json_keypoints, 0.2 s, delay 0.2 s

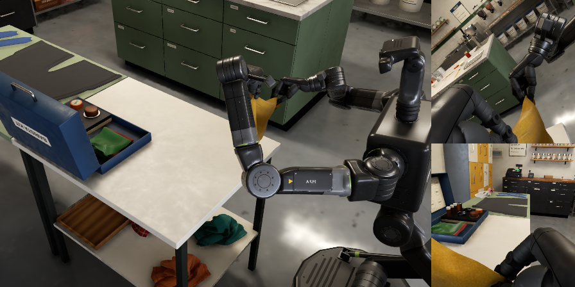R 489 -30 216, 38 57 -73, 93 -20 32, 0, tips 15 40 125, 23 49 125, 7 49 126, -10 43 56, -22 42 51. L 486 156 339, 2 -30 -96, -9 95 -30, 0, tips 11 -55 119, 22 -43 123, 3 -67 126, -10 -43 56, -22 -42 51. Base. Camera 2 1226 1044, 40 -68 -61, -85 -52 3
{"right": {"points": [443.6, -98.4, 303.9, 479.4, -28.3, 212.8, 498.0, -32.2, 219.2], "thumb": [14.8, 40.1, 125.2], "index": [22.6, 48.7, 125.1], "middle": [7.4, 49.3, 126.4], "ring": [-10.1, 43.2, 55.8], "little": [-21.9, 41.6, 51.1]}, "left": {"points": [483.5, 191.2, 453.4, 485.1, 165.3, 335.8, 486.9, 146.3, 341.7], "thumb": [10.6, -55.4, 119.0], "index": [21.5, -42.6, 122.9], "middle": [3.3, -67.3, 126.2], "ring": [-10.3, -43.2, 55.9], "little": [-22.0, -42.2, 50.9]}, "base": [0.0, 0.0, 0.000]}

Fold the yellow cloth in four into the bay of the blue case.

{"right": {"points": [424.9, -103.9, 335.0, 455.5, -50.6, 231.4, 474.7, -52.8, 238.0], "thumb": [17.8, 65.6, 114.6], "index": [20.7, 38.2, 120.7], "middle": [4.6, 36.2, 119.4], "ring": [-10.0, 42.8, 55.8], "little": [-21.3, 40.8, 51.3]}, "left": {"points": [463.7, 190.9, 438.9, 465.2, 162.4, 321.9, 466.9, 143.5, 328.2], "thumb": [17.2, -64.5, 114.8], "index": [20.2, -37.2, 120.7], "middle": [4.0, -59.5, 123.3], "ring": [-10.6, -42.9, 55.6], "little": [-21.6, -42.1, 50.8]}, "base": [0.1, 0.0, 0.000]}
